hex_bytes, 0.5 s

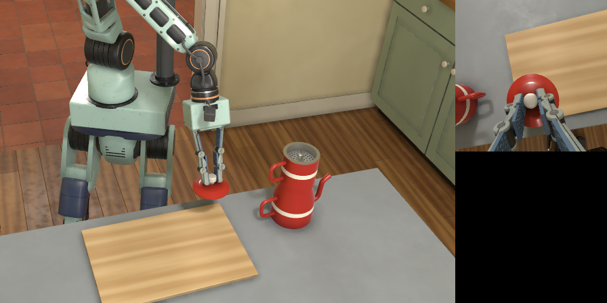R 30 932 1166, 14 93 -33, -92 0 -40, 20. Camera 1094, 4 59 80, 100 -7 0

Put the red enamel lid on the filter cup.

9AB41B46A8257DD776FF3
